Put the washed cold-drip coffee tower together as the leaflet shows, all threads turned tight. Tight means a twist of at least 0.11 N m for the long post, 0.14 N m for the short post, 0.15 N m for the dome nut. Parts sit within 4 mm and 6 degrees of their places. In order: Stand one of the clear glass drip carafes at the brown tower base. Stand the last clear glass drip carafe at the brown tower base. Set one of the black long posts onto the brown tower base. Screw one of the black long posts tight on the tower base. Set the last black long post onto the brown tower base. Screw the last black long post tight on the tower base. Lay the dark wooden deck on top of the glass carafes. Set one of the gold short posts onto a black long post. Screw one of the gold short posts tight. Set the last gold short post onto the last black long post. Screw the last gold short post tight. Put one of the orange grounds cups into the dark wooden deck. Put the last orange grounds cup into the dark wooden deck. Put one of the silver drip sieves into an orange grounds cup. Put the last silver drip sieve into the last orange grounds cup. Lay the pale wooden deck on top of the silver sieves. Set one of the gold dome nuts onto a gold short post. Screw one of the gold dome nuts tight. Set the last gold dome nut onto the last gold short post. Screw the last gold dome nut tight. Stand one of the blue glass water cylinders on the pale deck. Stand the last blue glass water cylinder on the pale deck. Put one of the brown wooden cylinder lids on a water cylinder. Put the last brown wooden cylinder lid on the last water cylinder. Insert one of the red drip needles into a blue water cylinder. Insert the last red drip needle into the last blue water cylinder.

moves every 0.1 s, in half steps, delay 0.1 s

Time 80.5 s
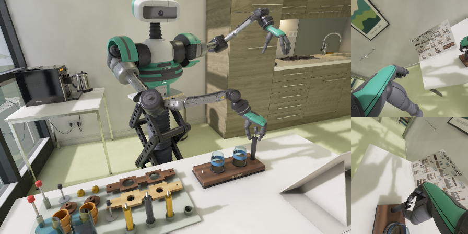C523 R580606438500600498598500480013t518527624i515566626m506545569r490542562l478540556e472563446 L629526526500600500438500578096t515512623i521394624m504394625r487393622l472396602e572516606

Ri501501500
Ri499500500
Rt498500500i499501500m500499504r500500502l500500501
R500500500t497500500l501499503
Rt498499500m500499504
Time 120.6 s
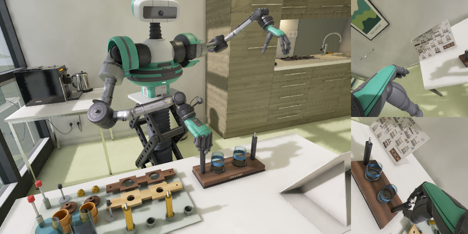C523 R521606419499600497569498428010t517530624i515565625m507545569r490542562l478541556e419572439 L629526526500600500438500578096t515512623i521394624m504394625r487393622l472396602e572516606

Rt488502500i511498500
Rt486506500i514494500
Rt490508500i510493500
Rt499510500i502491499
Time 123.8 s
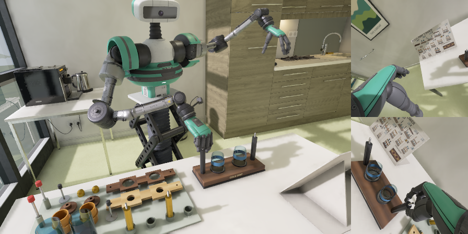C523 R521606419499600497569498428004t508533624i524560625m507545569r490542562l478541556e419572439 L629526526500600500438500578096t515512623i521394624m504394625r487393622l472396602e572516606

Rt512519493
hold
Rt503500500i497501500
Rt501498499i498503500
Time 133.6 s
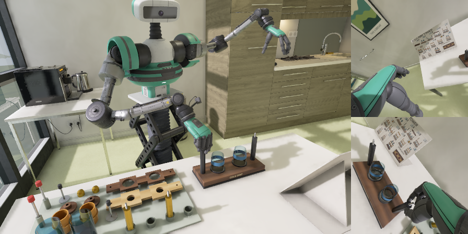C523 R521606419501600500572499430005t512533624i516562625m507544569r490540561l479540555e418572439 L629526526500600500438500578096t515512623i521394624m504394625r487393622l472396602e572516606

R499498497500516500500t510542477m500500497r500501497l500501498e512502499
R499498497499516502500
R499498497499512502500t512542477m500500497r500501498l500501498
R499498497500508500500
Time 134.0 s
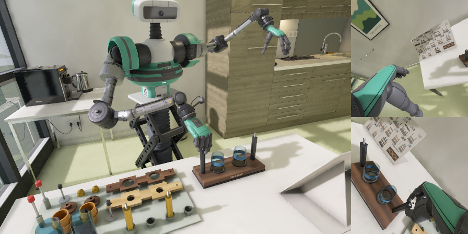C523 R521606419500600500563499422005t510533624i516562625m507544566r490541558l478541553e420573439 L629526526500600500438500578096t515512623i521394624m504394625r487393622l472396602e572516606

R498498499500506500500m500501498r500501498l500501499
R499498497500506500500
R499498497499506502500t514542476r499501499
R497498497499506502500
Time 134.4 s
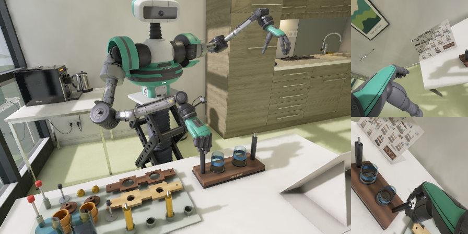C523 R521606419501600500559500419005t510533624i516562625m507545563r490542556l478542551e421574440 L629526526500600500438500578096t515512623i521394624m504394625r487393622l472396602e572516606

R500500500500500500500
hold
Rt516542476i508461477r500501500
R498500499500500500500
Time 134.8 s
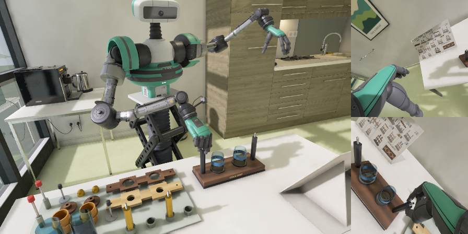C523 R521606419500600500558500419005t510533623i516562625m507545563r490542556l478542551e422574440 L629526526500600500438500578096t515512623i521394624m504394625r487393622l472396602e572516606

hold
Rt513533485i505469485
R500498500t504512497i501488497
Rt499500500i500501500
Rt500499500i500501500
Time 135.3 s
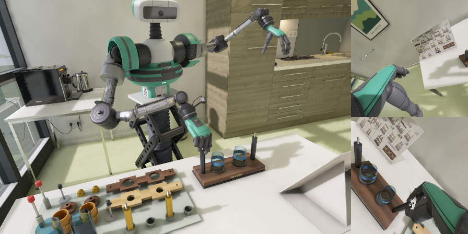C523 R521606419501600500559500419006t510532624i516563625m507545563r490543556l478542551e422574440 L629526526500600500438500578096t515512623i521394624m504394625r487393622l472396602e572516606

Rt500499500i500502500
Rt501498500i500502500
Rt502494500i500505500m500500502r500499501l500499501
Rt504487500i500511500m500499505r500500503l500500503
Rt504484500i499516500m500500506r500498505l500499504
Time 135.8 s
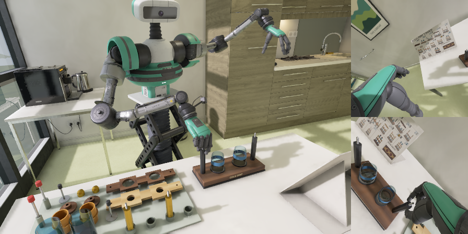C523 R521606419500600500558500419012t510529624i516567625m507545563r490543556l478542551e422574440 L629526526500600500438500578096t515512623i521394624m504394625r487393622l472396602e572516606

Rt503488500i499512500m499500506r500499503
Rt502494500i499505500m499500506r500497504l501497504
Rr500498504l501498503
Ri500499500m500499503l501499503
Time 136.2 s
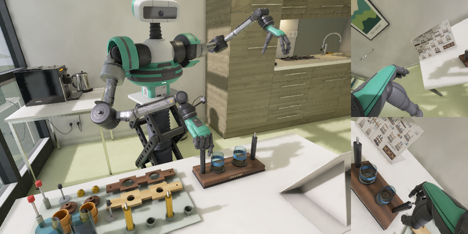C523 R521606419500600500558500419034t514514624i515581626m506544571r490541561l478540556e422574440 L629526526500600500438500578096t515512623i521394624m504394625r487393622l472396602e572516606

hold
R500496500r500501501l501500502
R500482500r500501501
R498466499r500501501l500500501
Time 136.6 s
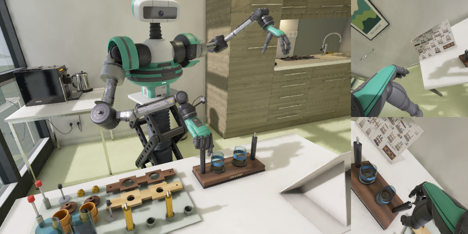C523 R521606419500600500558500419034t514513624i515581626m506543574r490539565l479539559e422574440 L629526526500600500438500578096t515512623i521394624m504394625r487393622l472396602e572516606

R487456499
R470458497500502500500
R447488495500506500500
R425522492502510501500
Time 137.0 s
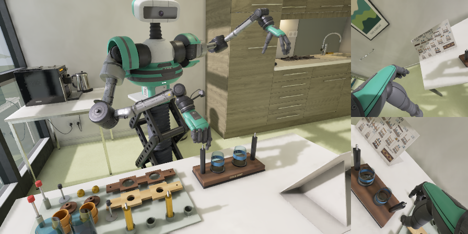C523 R518598419501600500558499418034t514513624i515581626m506543574r490540566l478539560e420572438 L629526526500600500438500578096t515512623i521394624m504394625r487393622l472396602e572516606

R414540491502512501500
R411546492500512500500
R409548491500512500500e410460514
R410548490499512502500
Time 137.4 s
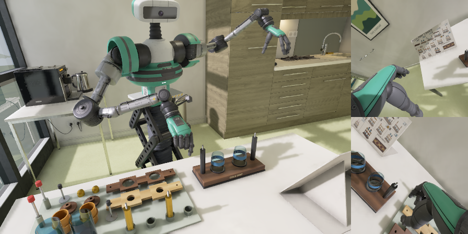C523 R501605417501600500551500414034t514513624i515581626m506543574r490540566l478539560e402568441 L629526526500600500438500578096t515512623i521394624m504394625r487393622l472396602e572516606

R412548490499514502500
R412546490500514500500
R414544491502512501500
R418542491502510501500
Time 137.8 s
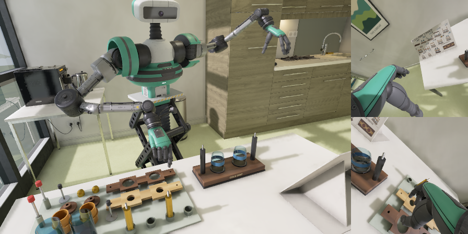C523 R481615415501600500542499409034t514513624i515581626m506543574r490540566l478539560e385556444 L629526526500600500438500578096t515512623i521394624m504394625r487393622l472396602e572516606

R428538493500510500500
R437534493499510502500
R448528494499508502500
R459522494500506500500
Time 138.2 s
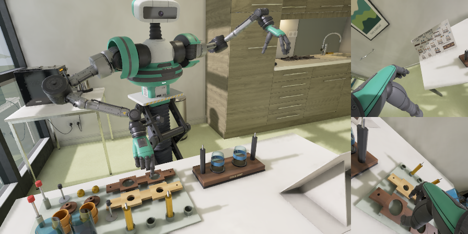C523 R465624414500600500535500406034t514513624i515581626m506543574r490540566l478539560e377543445 L629526526500600500438500578096t515512623i521394624m504394625r487393622l472396602e572516606

R470516497500504500500
R478510499
hold
hold
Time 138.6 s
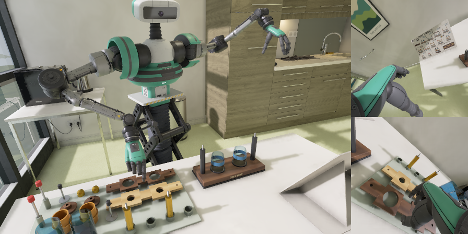C523 R458628413500600500532500405034t514513624i515581626m506543574r490540566l478539560e375537444 L629526526500600500438500578096t515512623i521394624m504394625r487393622l472396602e572516606

R500500500
hold
R500502500t501501500i500499500
R500510500
R500518500
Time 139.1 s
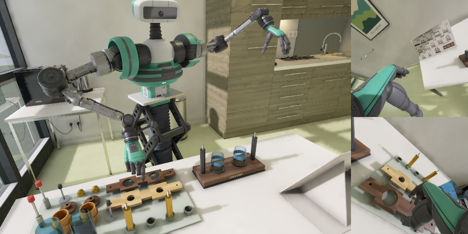C523 R457628413500600500532500405034t515513624i515580626m506543574r490540566l478539560e375537444 L629526526500600500438500578096t515512623i521394624m504394625r487393622l472396602e572516606

R500522500
R501520498
R499516497
R500512500
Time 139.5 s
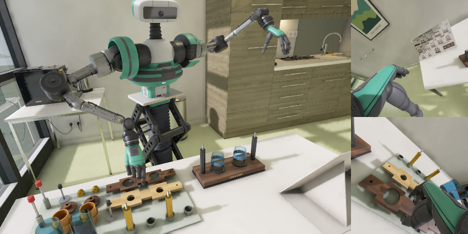C523 R457633413500600500532500405033t515514624i515580626m506543574r490540566l478539560e375541445 L629526526500600500438500578096t515512623i521394624m504394625r487393622l472396602e572516606

hold
R500502500
hold
hold
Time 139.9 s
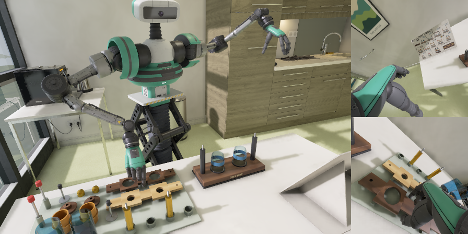C523 R457634413500600500532500405033t515514624i515580626m506543574r490540566l478539560e375543446 L629526526500600500438500578096t515512623i521394624m504394625r487393622l472396602e572516606

Rt500502500i500497500
Rt500508500i500492500
Rt500512500i500488500
Rt500511500i500492500
Rt500499500i500498500
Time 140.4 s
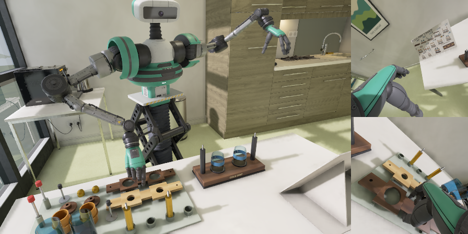C523 R457634413500600500532500405022t515521624i515573626m506543574r490540566l478539560e375543446 L629526526500600500438500578096t515512623i521394624m504394625r487393622l472396602e572516606

Rt500507498i501489497m500500499r500500499l501500499
Rt501517495i502480494m500500497r500500497l501500497
Rt502526493i503474492
Ri503476493m500500497r500500497l501500497
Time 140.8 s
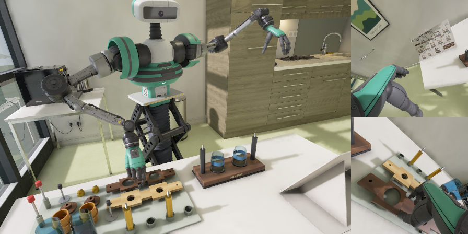C523 R457634413500600500532500405021t515521624i515570625m506543572r490540564l479539558e375543446 L629526526500600500438500578096t515512623i521394624m504394625r487393622l472396602e572516606

Rt503526493i504476493m500500497r500500497l501500497
Rm500500497
Rt502526493i504475492m500500497r500500497l500500498
Rm500500497r500501497l500500498
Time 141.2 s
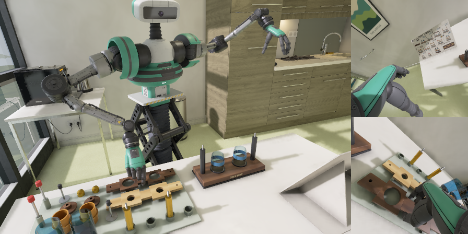C523 R457634413500600500532500405020t515521624i516570625m506543568r490540561l479539555e375543446 L629526526500600500438500578096t515512623i521394624m504394625r487393622l472396602e572516606

R500496500
R500480500m500500497r500501498l500501498
R502462501
R506446501
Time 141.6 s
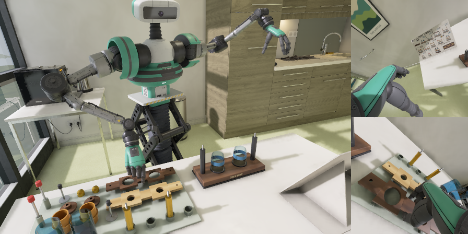C523 R457631413500600500532500405020t515521624i515570625m506543565r490541558l479540553e375542446 L629526526500600500438500578096t515512623i521394624m504394625r487393622l472396602e572516606

R516432503m500501498r499501499l500501499
R532422506
R549420509
R567426511m500501500r500502499l500501499
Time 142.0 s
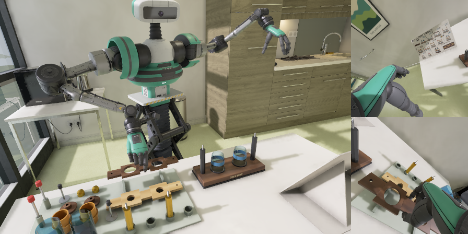C523 R463616413500600500532500405021t515521624i515570625m506544563r490542557l478541552e376533442 L629526526500600500438500578096t515512623i521394624m504394625r487393622l472396602e572516606

R579436514e537610510
R587442516e563618502
R592446516e587610494
R594450517e603592486
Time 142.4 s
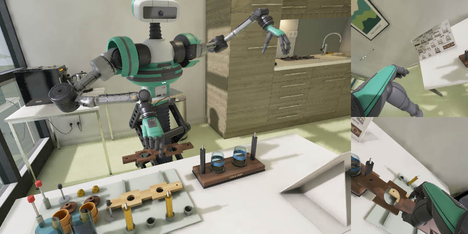C523 R480602416500600500532500405021t515521624i515570625m506545563r490543556l478542551e383552443 L629526526500600500438500578096t515512623i521394624m504394625r487393622l472396602e572516606

R594448517
R594446517
R591448518
R591448518
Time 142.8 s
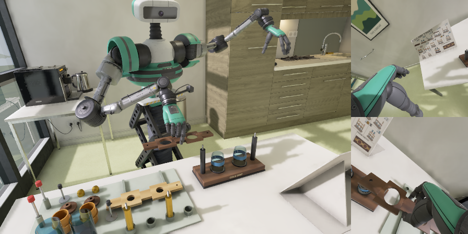C523 R501591420500600500532500405021t515521624i515570625m506545563r490543556l478542551e408569439 L629526526500600500438500578096t515512623i521394624m504394625r487393622l472396602e572516606

R592448516
R592448516
R591448518
R591448518
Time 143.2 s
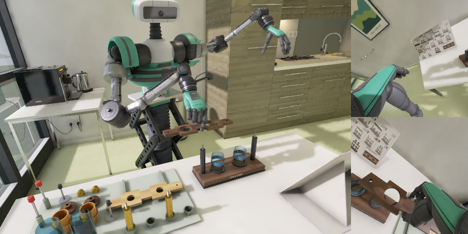C523 R521580424500600500532500405021t515521624i515570625m506545563r490543556l478542551e434571436 L629526526500600500438500578096t515512623i521394624m504394625r487393622l472396602e572516606

R592450516e601464500
R594458517e593456503
R593476518e580448499
R575520515e544456491
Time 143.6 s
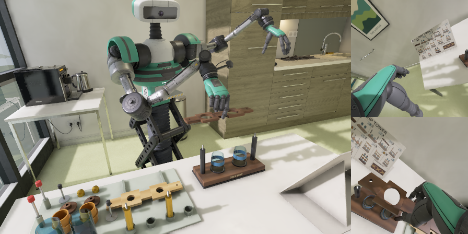C523 R542570427499600500532500405021t515521624i515570625m506545563r490543556l478542551e457563436 L629526526500600500438500578096t515512623i521394624m504394625r487393622l472396602e572516606

R549564507e510474487
R523580502e492500494
R504578500e483518503
R496566498
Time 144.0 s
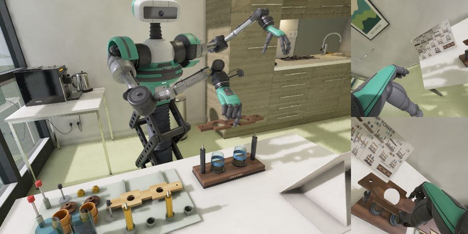C523 R551583429500600500532500405021t515521624i515570625m506545563r490543556l478542551e463557435 L629526526500600500438500578096t515512623i521394624m504394625r487393622l472396602e572516606

R496552500
R499538502
R500526500
R500512500
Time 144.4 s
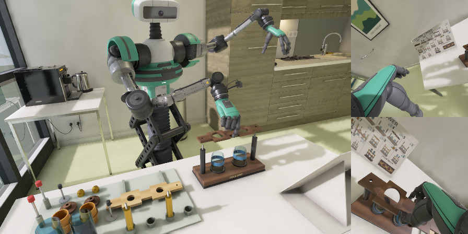C523 R551593429500600500532500405021t515521624i515570625m506545563r490543556l478542551e460562436 L629526526500600500438500578096t515512623i521394624m504394625r487393622l472396602e572516606

hold
hold
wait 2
R500502500
R500506500
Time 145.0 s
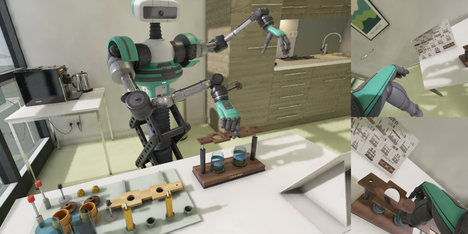C523 R551594429500600500532500405021t515521624i515570625m506545563r490543556l478542551e459562437 L629526526500600500438500578096t515512623i521394624m504394625r487393622l472396602e572516606

R500510500
R500510500
R500510500
R500510500
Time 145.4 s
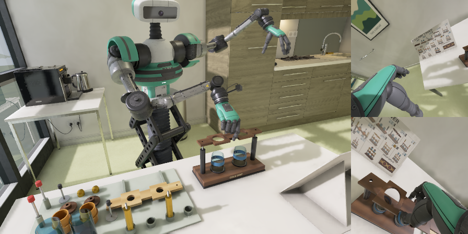C523 R551597429500600500532500405021t515521624i515570625m506545563r490543556l478542551e459563437 L629526526500600500438500578096t515512623i521394624m504394625r487393622l472396602e572516606

R500510500
R499510502
R499510502
R498510499
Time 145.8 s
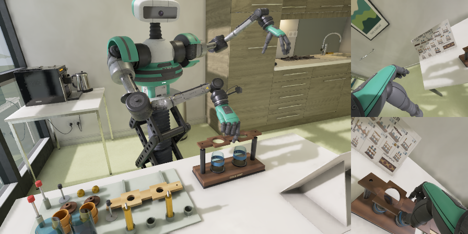C523 R551599429500600500532500405021t515521624i515570625m506545563r490543556l478542551e459564438 L629526526500600500438500578096t515512623i521394624m504394625r487393622l472396602e572516606

R498512499
R500512500
R500510500
R500508500
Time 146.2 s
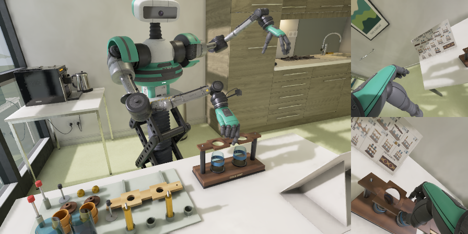C523 R551602429500600500532500405021t515521624i515570625m506545563r490543556l478542551e458565438 L629526526500600500438500578096t515512623i521394624m504394625r487393622l472396602e572516606

R500506500
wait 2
Rt501517496i503484496
Rt500504499i500496499
Rt500499500i500501500
Rt500499500i499501500
Rt500498500i500501500
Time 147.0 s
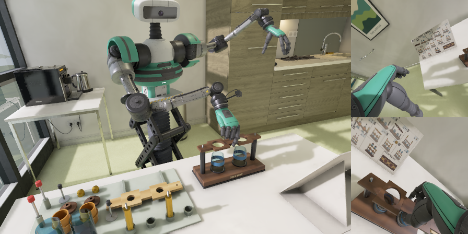C523 R551603429500600500532500405024t515520624i515572625m506545563r490543556l478542551e458565439 L629526526500600500438500578096t515512623i521394624m504394625r487393622l472396602e572516606

Rt500498500i500502500
Rt500494500i500507500m500499503r500499502l500499501
Rm500499507r500500504l501497503
Rm500498507r500499505l501498505
Rt500499500m500499507r500497505
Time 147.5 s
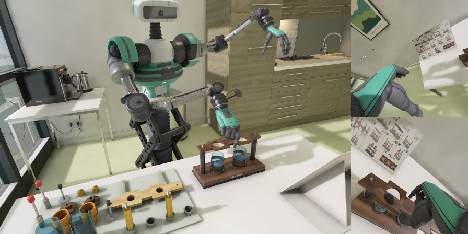C523 R551603429500600500532500405032t515514624i514579625m506544568r490543559l478540553e458565439 L629526526500600500438500578096t515512623i521394624m504394625r487393622l472396602e572516606

Rm500500505r500497504l500500502
Rr500498503l500501503
R498494499r500500502
R496478498r500500502
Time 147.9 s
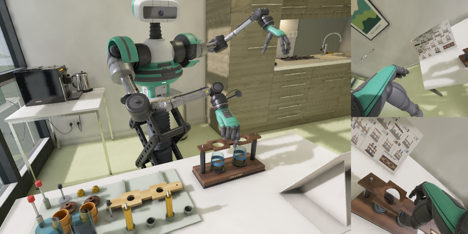C523 R551603429500600500532500405033t515513624i514579625m506543574r490540564l478540557e458565439 L629526526500600500438500578096t515512623i521394624m504394625r487393622l472396602e572516606

R493464492l500500501
R481458480499502502500r500500502e489482480
R465460466502504501500
R446476449502508501500l501499501
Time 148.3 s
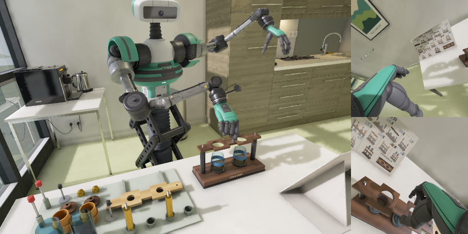C523 R548595426500600500531500405033t515513624i514579625m506544574r490540566l478540558e457563436 L629526526500600500438500578096t515512623i521394624m504394625r487393622l472396602e572516606

R433494436500510500500
R426506431500512500500
R426514431500514500500e432496480
R427516429500514500500
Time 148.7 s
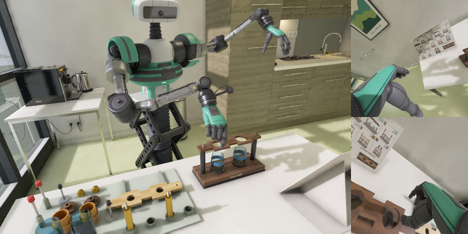C523 R533594412500600500524500403033t515513624i514579625m506544574r490540566l479539559e445563431 L629526526500600500438500578096t515512623i521394624m504394625r487393622l472396602e572516606

R427516429499514502500
R427516429499514502500
R424516430500514500500
R424516430500512500500e437484493
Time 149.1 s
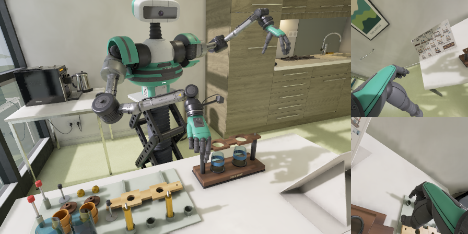C523 R517598396500600500513500401033t515513624i514579625m506544574r490540566l479539559e430561429 L629526526500600500438500578096t515512623i521394624m504394625r487393622l472396602e572516606

R427516429500512500500e443482494
R430516432500514500500e451484497
R434516437500512500500
R441512442500510500500
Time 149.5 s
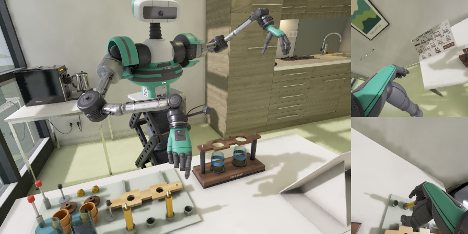C523 R501602382500600501503501400033t515513624i514579625m506544574r490540566l479539559e418558428 L629526526500600500438500578096t515512623i521394624m504394625r487393622l472396602e572516606

R449510452500510500500
R458508461498508499500
R468506470497506501500
R475504478499504502500
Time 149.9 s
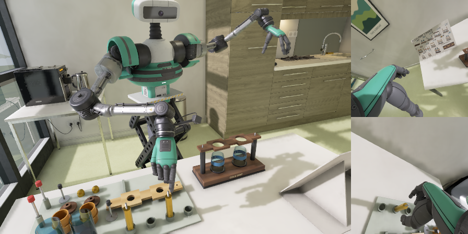C523 R490604372500600500497500400033t515514624i514579625m506544574r490540566l479539559e411556428 L629526526500600500438500578096t515512623i521394624m504394625r487393622l472396602e572516606

R485502484500504500500
R493502492
hold
hold
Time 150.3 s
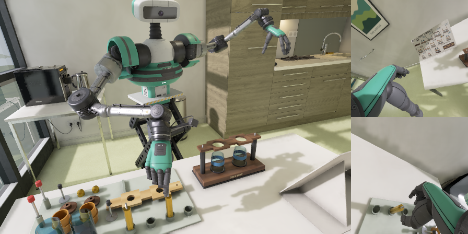C523 R488605369500600500495500400033t515514624i514579625m506544574r490540566l479539559e410555428 L629526526500600500438500578096t515512623i521394624m504394625r487393622l472396602e572516606

R502504501t501501500i501499500
R502508501t501505500i501495500
R500510500t500505500
R500510500500498500500t500505500i500495500
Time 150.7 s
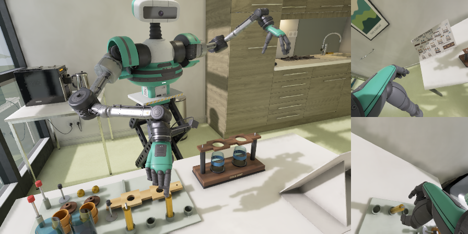C523 R488606369500600500495500400029t515516624i515577625m506544574r490540566l479539559e410556428 L629526526500600500438500578096t515512623i521394624m504394625r487393622l472396602e572516606

R500514500t500504500i500495500
R500520500t500504500
R500526500
R500530500t500505499i500494499r500501499
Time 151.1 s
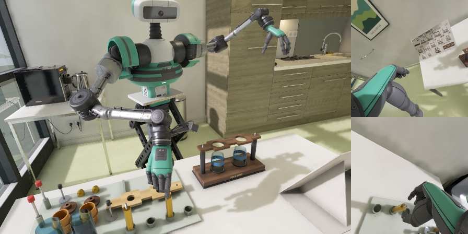C523 R488610369500600500496500400021t515521624i515571625m506544574r490540566l479539559e410557429 L629526526500600500438500578096t515512623i521394624m504394625r487393622l472396602e572516606

R500528500t500501500i500499500r500501500
R499524502t500505499i500494499r500500499
R499518502t500499501i500502501r499500500
R500512500r499500500
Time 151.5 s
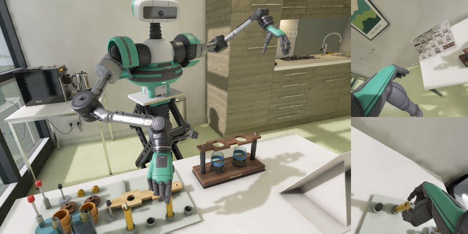C523 R488616369500600500496500400016t515525624i516567625m506544574r490540566l479539559e411559430 L629526526500600500438500578096t515512623i521394624m504394625r487393622l472396602e572516606

R498506499r500500501
Rr501500500
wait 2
Rt500507500i500493500
Rt500513500i500487500
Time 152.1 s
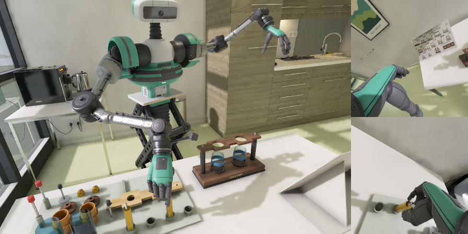C523 R488617369500600500496500400019t515523625i516570626m506544574r491540566l479539559e411559430 L629526526500600500438500578096t515512623i521394624m504394625r487393622l472396602e572516606

Rt500505499i500495499
Rt501511497i501489496m500500498r499500498l500500499
Rt502517494i503483493m500500497r500500497l500500497
Rt502521493i503480493m500500497l501500497
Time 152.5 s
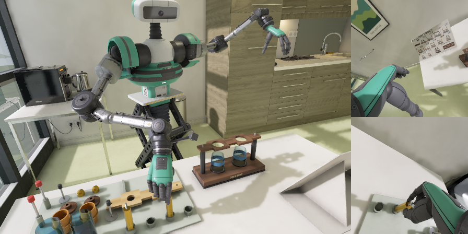C523 R488617369500600500496500400009t515529624i515563625m506544574r490540566l479539559e411559430 L629526526500600500438500578096t515512623i521394624m504394625r487393622l472396602e572516606

Ri503481493m500500497r500500497
Rm500500497r500500497l501501498
Rm500500497l500500498
Rm500500497r500500497l500500498
